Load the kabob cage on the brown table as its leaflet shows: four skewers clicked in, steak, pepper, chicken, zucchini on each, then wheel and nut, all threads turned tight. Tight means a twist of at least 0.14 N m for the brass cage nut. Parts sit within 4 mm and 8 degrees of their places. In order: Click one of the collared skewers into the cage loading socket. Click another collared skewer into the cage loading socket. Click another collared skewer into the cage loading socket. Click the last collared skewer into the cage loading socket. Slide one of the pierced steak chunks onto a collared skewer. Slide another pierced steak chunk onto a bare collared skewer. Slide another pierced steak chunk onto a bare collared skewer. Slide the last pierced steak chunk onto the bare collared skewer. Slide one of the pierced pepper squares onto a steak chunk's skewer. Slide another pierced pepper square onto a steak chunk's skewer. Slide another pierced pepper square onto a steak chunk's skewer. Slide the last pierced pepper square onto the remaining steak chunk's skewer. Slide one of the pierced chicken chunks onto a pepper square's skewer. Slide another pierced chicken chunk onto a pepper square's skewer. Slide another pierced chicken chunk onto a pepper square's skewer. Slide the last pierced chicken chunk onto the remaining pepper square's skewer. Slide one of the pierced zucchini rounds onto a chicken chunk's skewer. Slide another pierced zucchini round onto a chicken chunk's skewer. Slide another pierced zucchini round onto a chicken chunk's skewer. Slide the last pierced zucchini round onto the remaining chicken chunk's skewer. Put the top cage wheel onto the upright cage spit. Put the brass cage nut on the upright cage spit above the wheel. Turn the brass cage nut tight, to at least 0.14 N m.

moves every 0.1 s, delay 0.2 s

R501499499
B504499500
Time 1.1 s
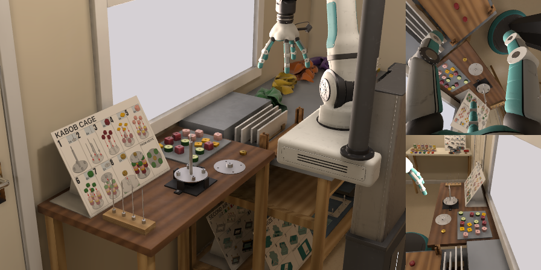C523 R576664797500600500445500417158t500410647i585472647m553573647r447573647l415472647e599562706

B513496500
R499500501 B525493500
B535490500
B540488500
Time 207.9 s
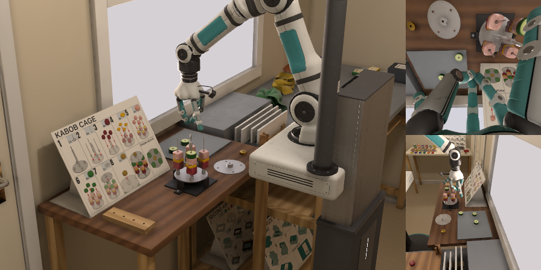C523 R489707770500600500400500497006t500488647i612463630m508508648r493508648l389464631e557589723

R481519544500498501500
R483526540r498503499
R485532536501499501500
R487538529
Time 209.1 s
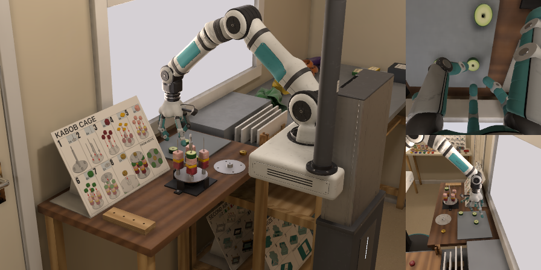C523 R474739802500600500400500493041t500472647i612464630m517523647r484523647l388463630e535614748

R500510500
R500521501
R500525501
R500522501
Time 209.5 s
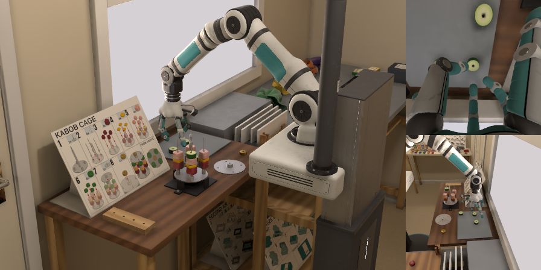C523 R474742802500600500400500493041t500472647i612464630m517523647r484523647l388463630e534617749

R501519500
R502515499
R501508500
R501502500
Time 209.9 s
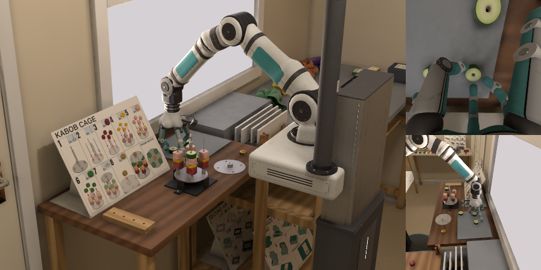C523 R474751802500600500400500493041t500472647i612464630m517523647r484523647l388463630e531622751

hold
hold
Rt500504500m497496500r502497500l499500499
Rt500505500m497495500r503495500
Rt500505500m497495500
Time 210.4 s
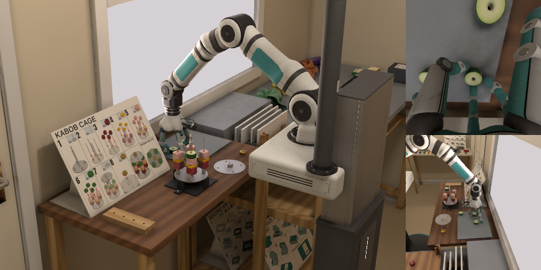C523 R474753803500600500400500493041t500472647i612464630m517523647r484523647l388463630e531622752

Rt500505500m496495500r503495500
Rt500502499m498497499r501498499
Rt500503498i499500501m498497498r502498498l500500499
R501492500i498501502l501500501
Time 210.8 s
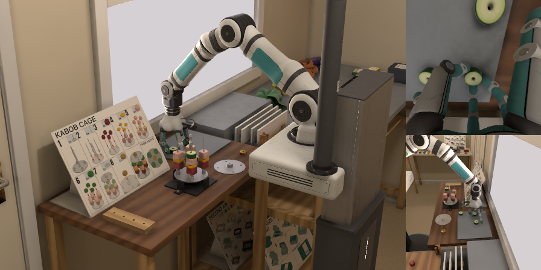C523 R474753802499600500400499493032t500476648i612464630m514519648r486519648l389464631e531622752

R501479500i497501502l501501501
R504466498i497501502l501500500
R508457494
R515455488i496501503l503501502
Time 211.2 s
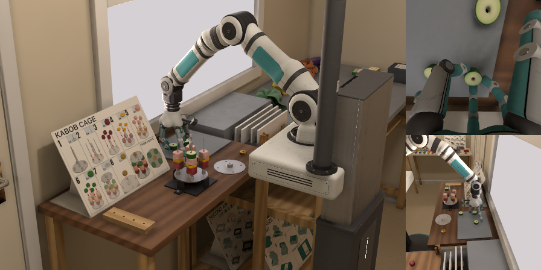C523 R474745802499600500400499493032t500476647i608465633m514519647r486519647l392465633e534617749

R521457481l504501503
R525462474500501499500
R526466469
R525469465499502499500
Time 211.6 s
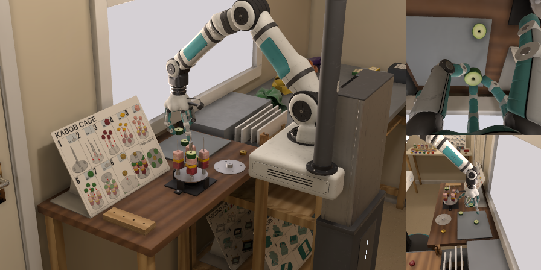C523 R482726794499600501400499493032t500476647i605466636m514519647r486519647l396466636e544602740

R522472461
R517475457499502500500
R511476454
R505478453499501500500
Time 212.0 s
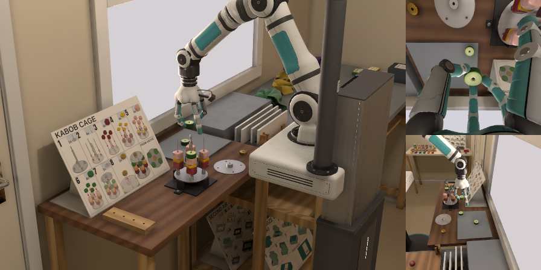C523 R492714778499600500400500496032t500476647i604466636m514519647r486519647l396466636e556590727

R500482453499501499500
R498486459499501499500
R497490470499501500500
R497494483
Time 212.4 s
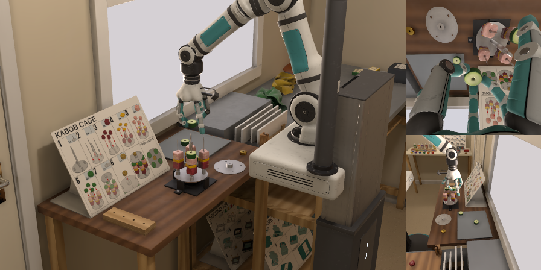C523 R492706758500600500400500498032t500476647i604466636m514519647r486519647l396466636e564585715

R499497494
hold
hold
hold
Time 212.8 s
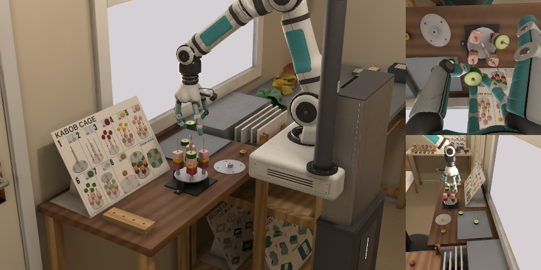C523 R491705753500600500400500498032t500476647i604466636m514519647r486519647l396466636e565584714

hold
R501506500500501500500
R501513500
R501515500
R501515500
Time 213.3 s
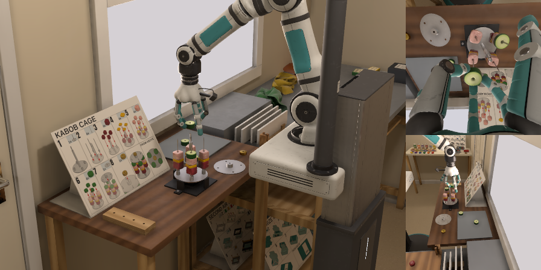C523 R491707753500600500400500499032t500476647i604466636m514519647r486519647l396466636e563585714

R502519500r501498499
R502524500
R502525500
R502522500
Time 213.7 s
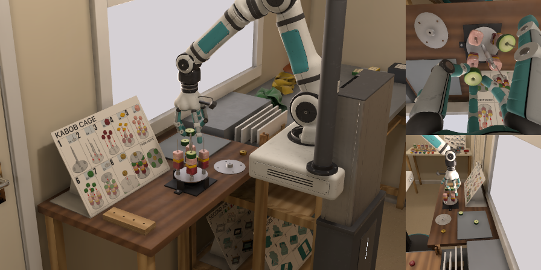C523 R491715753500600500400500499032t500476647i604466636m514519647r486519647l396466636e558587717

R501512500
R501503500
hold
hold
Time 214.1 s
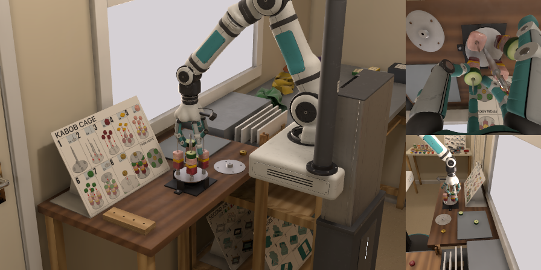C523 R491723753500600500400500499032t500476647i604466636m514519647r486519647l396466636e555589719

R501499501499500500500r501499500
Rt500501500m499499500r500499500
R502499501499500500500t500499500m500501500r500501500
R502499500m501501500
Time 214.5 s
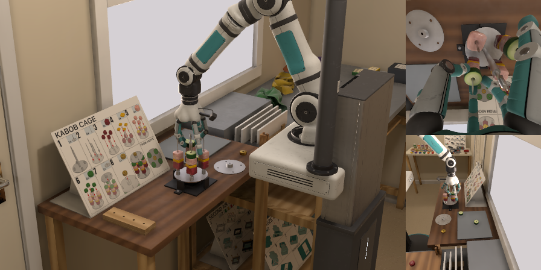C523 R491723753500600499400500499032t500476647i604466636m514519647r486519647l396466636e554589719

Rt500499500r499501500
R501497500t500499500m501501500r499501500
R501486500t500497500m502502500r498503500
R502474502i502499498m502503500r499502500l497499498
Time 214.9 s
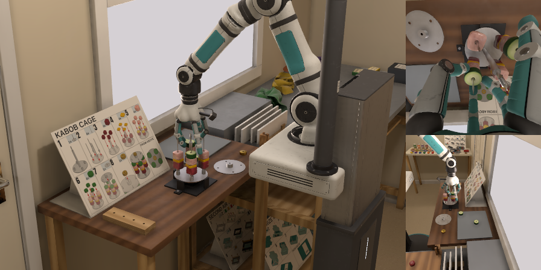C523 R491723753500600498400500499035t500475647i604466636m515520648r485520647l396466636e555589719

R501469510500501500500i505498496l494498496
R500473522500503500500i507498495m501501500l493498495
R498485537500506500500i506498495m500500499l495499496
R498497548500507500500l497499497
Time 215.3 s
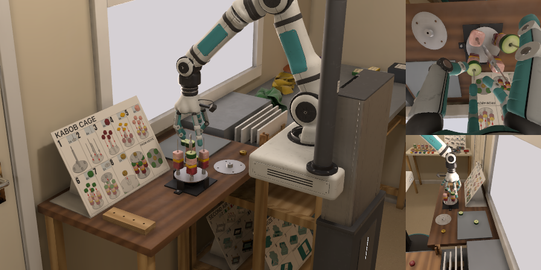C523 R491712756500600498400500500040t500472647i607465634m517523647r484522647l392464633e560586718

R497504552500508500500
R497507552501508500500i501500499
R498509552501508500500l497499497
R498510551501508500500
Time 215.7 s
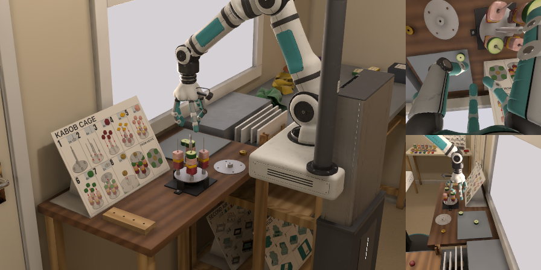C523 R489711777500600498401500511040t500472647i612463630m517523647r484522647l390464631e554591728

R497513550501507500500
R497517549502507500500
R497521547502507500500
R498525544501507501500
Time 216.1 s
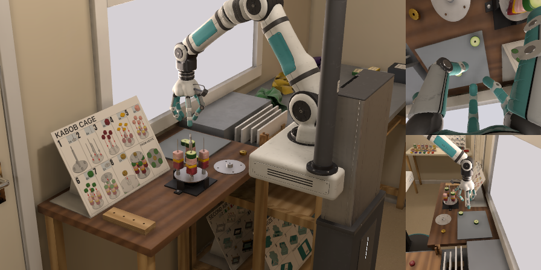C523 R487717799500600498403501523040t500472647i612463629m517523647r484522647l389464630e548601742

R498532537501506501500
R499536529501505500500
R499531517
R500523507
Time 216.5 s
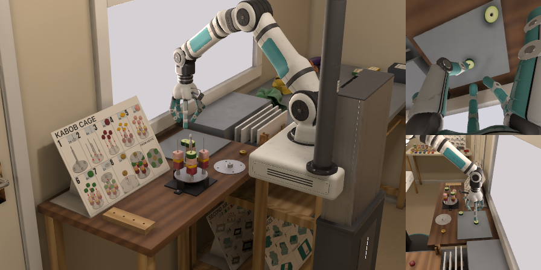C523 R486730817500600499405501532040t500472647i612463629m517523647r484522647l388463630e542614754

R501512501
R501503500501500501500
hold
hold
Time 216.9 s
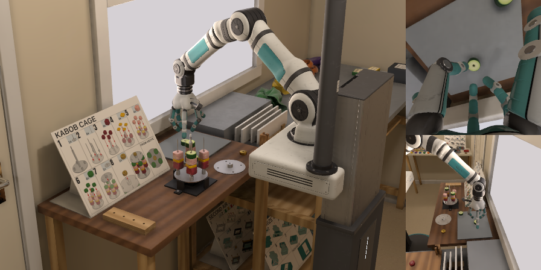C523 R486739821500600500406500533040t500472647i612463629m517523647r484522647l388463630e540618757

R500510499r499501500
R500520499
R500524499
R500522500
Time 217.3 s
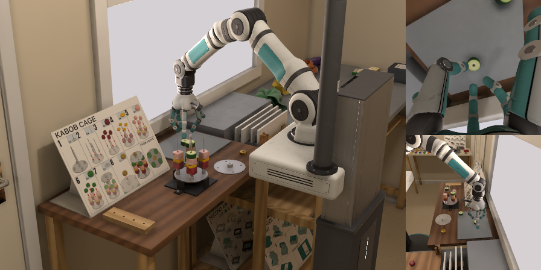C523 R485742821500600500406500533040t500472647i612463629m517523647r483523647l388463630e539621758

R501520499
R501515500
R501508499
R501502500
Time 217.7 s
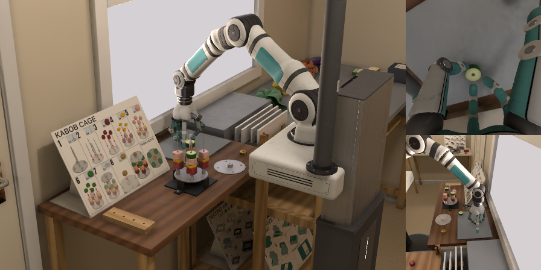C523 R485751821500600500406500533041t500472647i612463629m517523647r483523647l388463630e537626760

hold
hold
R501499499t500503500m499499500r502498500l499500499
Rt500506500m497496500r504495500
hold
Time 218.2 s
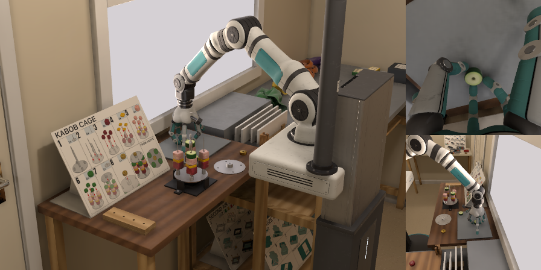C523 R485753821500600500406500533041t500472647i612463629m517523647r483523647l388463630e537626760

Rt500506500m497496500r504495500
Rt500501499r501499499
Rt500504498i499501502m498498499r502496498l499500499
R501497500i496501504l501500500
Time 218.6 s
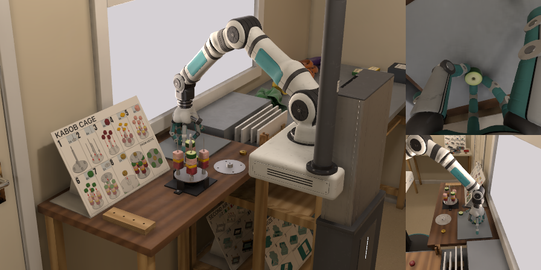C523 R485753821500600500406500533032t500477648i612463629m514520647r486520648l390464631e537626760

R501486500i495502505r502497498l501500501
R501473498i497501503l501500500
R500461493
R500456486
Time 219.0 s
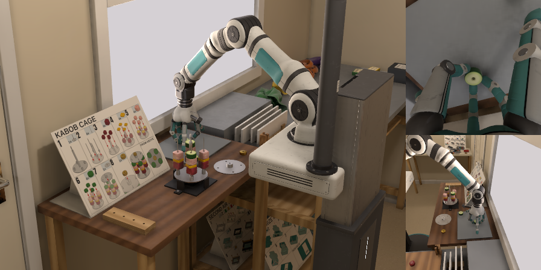C523 R485749821500600500406500533032t500477647i609465633m514520647r486520647l393465634e538622759

R499459474i499500501l503501503
R499464464
R498469458
R498473455l499500499
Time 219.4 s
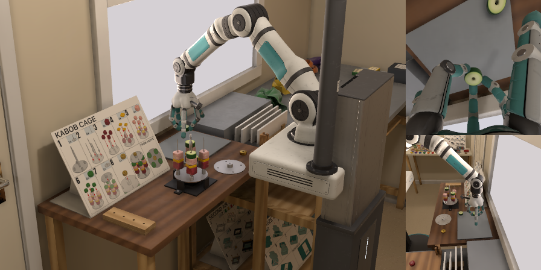C523 R485732812499600500406499533032t500477647i608465634m514520647r486520647l393465634e543609749

R498476454
R498478453
R498480452499501500500
R498482451
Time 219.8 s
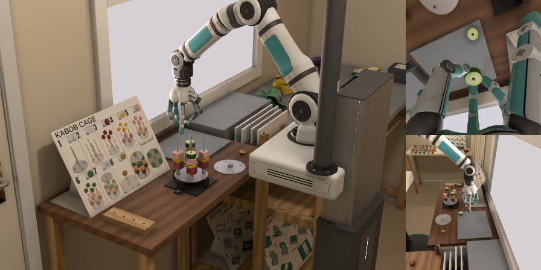C523 R484720793500600501406499533032t500477647i608465634m514520647r486520647l396466637e547598736

R498483451
R498484451
R498485451
R498485451
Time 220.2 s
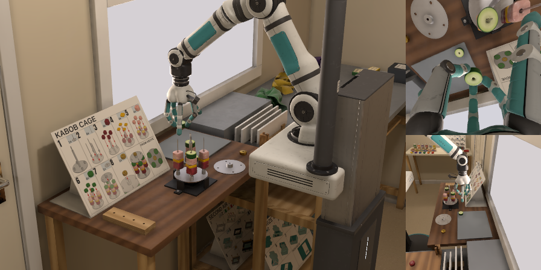C523 R482713771499600501406499534032t500477647i608465634m514520647r486520647l396466637e553590723

R498486452
R498488456m499497498
R499491466
R500494478
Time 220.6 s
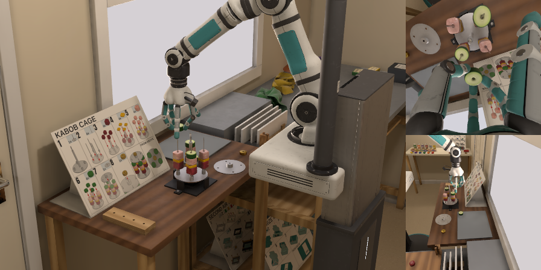C523 R481707750500600501406499534032t500477647i608465634m514520647r486520647l396466637e559586714

R502497490
R502499497
R501499500
hold
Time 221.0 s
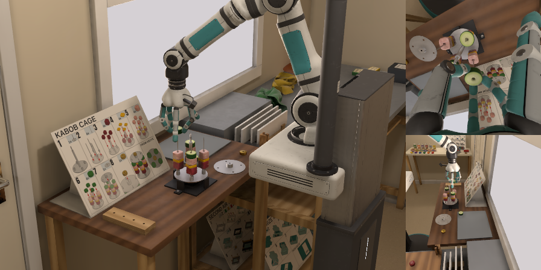C523 R481705741500600500406500534032t500477647i608465634m514519646r486520647l396466637e560585712

R501500501
R501506501
R501512502
R501514501
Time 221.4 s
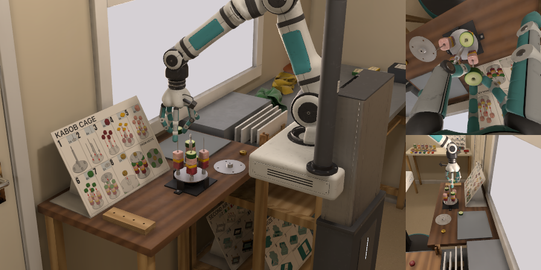C523 R480705741500600500406500534032t500477647i608465634m514519646r486520647l396466637e559586712

R501514501
R502518500
R502524500
R502525500
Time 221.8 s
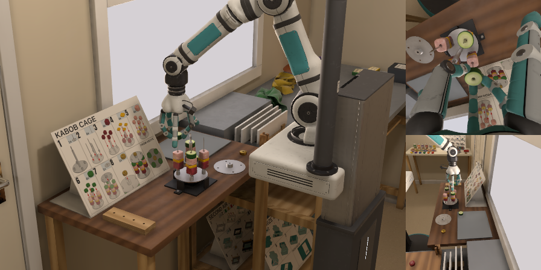C523 R480712741500600500406500534032t500477647i608465634m514519646r486520647l396466637e555587714

R502522501
R502512501
R502503500
hold
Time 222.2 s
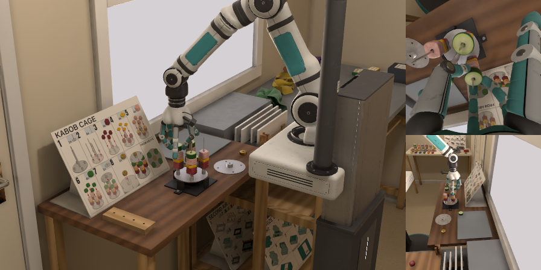C523 R480723742500600500406500534032t500477647i608465634m514519646r486520647l396466637e550590716

hold
R501499501500501499500m499499500r501498500l497499498
R501499501500501498500t500501500r501499500l499500499
Rt500499500m501500500r500500499l501500500
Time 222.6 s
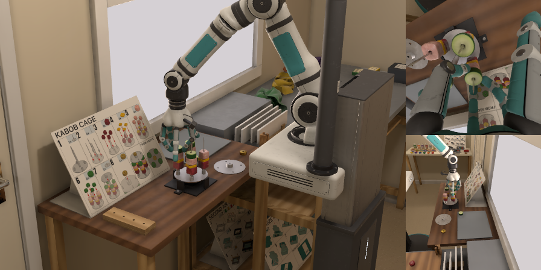C523 R480723741500600500406500534032t500477647i608465634m514519646r486520647l396466637e550590716

R501499500m500500499r500500499l501500501
Rt500499500m501501500r499501500l503501502
R501497500t500499500
R501485500t500497500m502503500r498503500l499500500
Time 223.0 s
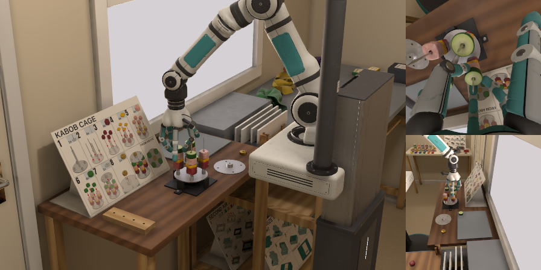C523 R480723741502600500406502535034t500475647i608465634m515520646r485520647l396466637e549590716

R502472501500499500500
R504463506500497500500t500497499i502499498r499501500l494498495
R507461515500495500500t500499499i504499497l493498494
R511470530500491500500i504499496l493498494
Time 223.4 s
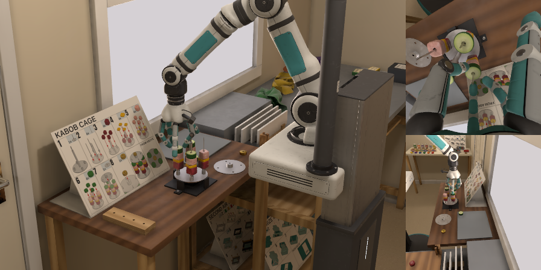C523 R480715742502600500406501534040t500472647i608465634m517522646r484523647l396466637e555587714

R515483543500486500500m499500500
R517497549500484500500i503499497l497499497
R517507549500483500500
R516518546500484501500
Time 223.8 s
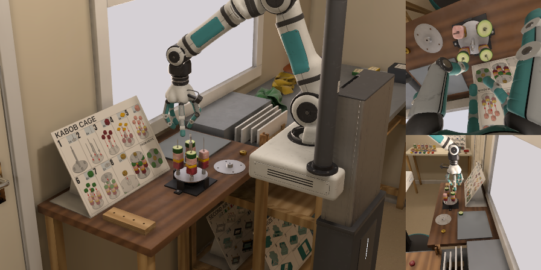C523 R485704756501600500402501518040t500472647i611464630m517523646r483523647l389464631e560586717

R515527542500486501500
R513535535501488500500
R511542528501491500500
R508547520501494501500
